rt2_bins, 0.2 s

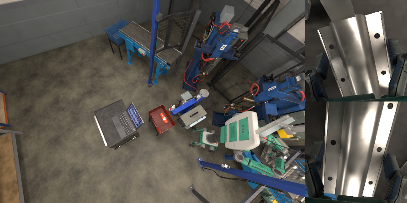R 610 -108 878, 12 22 -97, 87 -50 0, 97. L 670 8 874, 11 22 -97, 87 -50 -1, 97. Base. Camera -1217 -501 2653, -4 38 -92, 96 26 7

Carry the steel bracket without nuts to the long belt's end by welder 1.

0 128 128 114 128 128 128 63 127 128 114 128 128 128 63 128 128 128
